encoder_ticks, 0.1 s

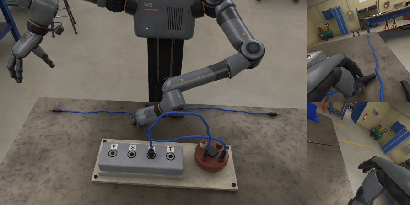R joints 74 99 -57 99 -107 85 -116, 553 -409 327, 0 -1 -100, 71 -71 0, 96, tips 17 -13 122, 29 106 123, 6 107 125, -18 107 121. L joints 59 44 -77 102 93 -36 -4, 476 -62 22, -31 -20 -93, -39 92 -7, 13, tips 16 -33 123, 25 -63 124, 6 -63 125, -13 -40 62. Torso joints 643. Base. Camera 1186 77 856, -70 -8 -71, -11 99 0
2890,3170,1394,3176,834,3019,727,96,17,-13,122,29,106,123,6,107,125,-18,107,121,2722,2547,1169,3208,3107,1639,2005,13,16,-33,123,25,-63,124,6,-63,125,-13,-40,62,643,0,0,2048

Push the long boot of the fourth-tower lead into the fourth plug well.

2890,3170,1394,3176,834,3020,727,96,17,-13,122,29,106,124,6,107,125,-18,107,121,2723,2549,1170,3211,3108,1638,2005,0,22,-69,105,23,-43,116,6,-43,115,-13,-40,59,643,0,0,2048
